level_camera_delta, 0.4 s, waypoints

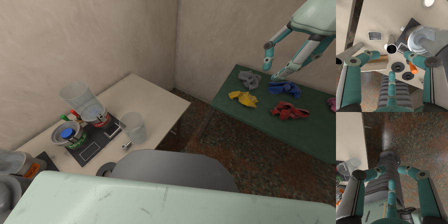R 287 173 260, 0 100 0, 50 0 -87, 32, tips 0 -24 147, 21 12 146, -21 12 146. L -754 387 -50, 1 100 0, -41 0 91, 62, tips 0 39 146, 34 -19 146, -34 -20 147. Base. Camera 1525, 0 81 59, 100 0 0

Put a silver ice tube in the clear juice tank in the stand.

R500499500500500500499i500500500m501501499 L492532500500498501499t500500500i500500500m500500500 B500500500
